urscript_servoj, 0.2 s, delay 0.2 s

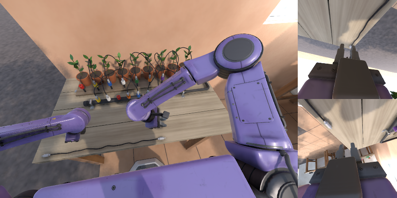R joints 118 9 57 119 -36 -110 53, 330 -118 127, -1 -60 -80, 98 -17 12, 22. L joints 119 69 41 140 -69 -126 30, 331 352 108, 2 57 -82, -99 -8 -8, 22. Torso joints 772. Base. Camera 122 -11 657, 57 -9 -82, -15 -99 0
servoj([2.0534, 0.1653, 0.9899, 2.0772, -0.6331, -1.9127, 0.9203]) # right
rq_move(195) # right
servoj([2.0788, 1.2102, 0.7159, 2.4449, -1.2076, -2.1988, 0.5263]) # left
rq_move(195) # left
set_torso([0.772])
set_base([0.000, 0.000, 0.0000])

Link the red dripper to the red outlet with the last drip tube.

servoj([1.8673, -0.2605, 0.9347, 1.7913, -0.4653, -2.0171, 0.9269]) # right
servoj([2.0268, 1.4556, 0.4585, 2.4311, -1.5686, -2.3881, 0.4279]) # left
set_torso([0.773])
set_base([0.000, 0.000, -0.0003])
